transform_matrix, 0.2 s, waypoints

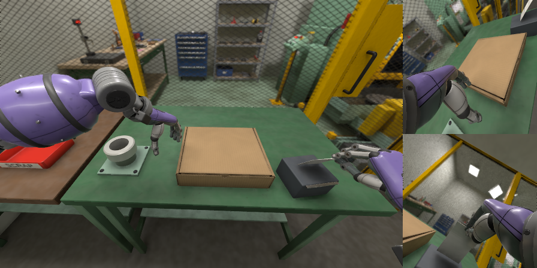R 429 -349 174, 83 12 -54, 54 7 84, 0, tips 14 43 122, 21 52 125, 2 52 125, -12 42 119. L 524 107 138, -8 4 -100, -79 60 9, 72, tips 15 -3 125, 21 -90 125, 4 -91 125, -12 -90 122. Base. Head 0 39. Camera 177 0 460, 78 0 -63, 0 -100 0
right matrix: -0.137 0.538 0.831 0.429 0.991 0.074 0.115 -0.349 0.000 0.839 -0.544 0.174; gripper: 0.000; thumb: 0.014 0.043 0.122; index: 0.021 0.052 0.125; middle: 0.002 0.052 0.125; ring: -0.012 0.042 0.119
left matrix: -0.602 -0.794 -0.081 0.524 -0.798 0.601 0.038 0.107 0.018 0.088 -0.996 0.138; gripper: 0.072; thumb: 0.015 -0.003 0.125; index: 0.021 -0.090 0.125; middle: 0.004 -0.091 0.125; ring: -0.012 -0.090 0.122
base: 0.000 0.000 0.000
head: -0.001 0.681

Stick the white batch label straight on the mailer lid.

right matrix: -0.128 0.546 0.828 0.437 0.992 0.070 0.108 -0.338 0.001 0.835 -0.551 0.175; thumb: 0.021 0.076 0.102; index: 0.019 0.027 0.111; middle: 0.006 0.037 0.116
left matrix: -0.609 -0.789 -0.081 0.527 -0.793 0.608 0.039 0.106 0.018 0.088 -0.996 0.137; middle: 0.004 -0.090 0.125
